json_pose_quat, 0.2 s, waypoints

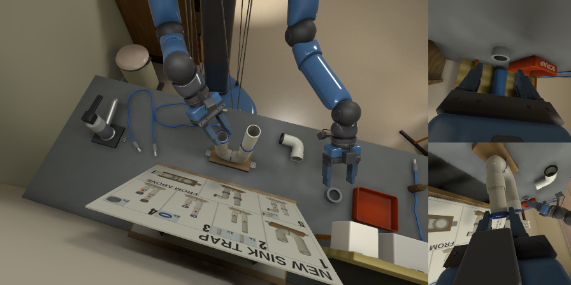R 602 -38 194, 53 46 -72, -65 76 0, 40. L 731 340 71, 76 4 -64, -6 100 0, 70. Base. Camera 850 -79 767, -37 3 -93, 6 100 0
{"right": {"position": [0.602, -0.038, 0.194], "rotation": [0.353, -0.323, 0.868, 0.131], "gripper": 0.040}, "left": {"position": [0.731, 0.340, 0.071], "rotation": [0.422, -0.025, 0.906, 0.011], "gripper": 0.070}, "base": [0.000, 0.000, 0.000]}

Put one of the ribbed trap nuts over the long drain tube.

{"right": {"position": [0.603, -0.038, 0.180], "rotation": [0.352, -0.320, 0.869, 0.138]}, "left": {"position": [0.737, 0.340, 0.063], "rotation": [0.422, -0.027, 0.906, 0.011]}, "base": [0.000, -0.001, 0.000]}
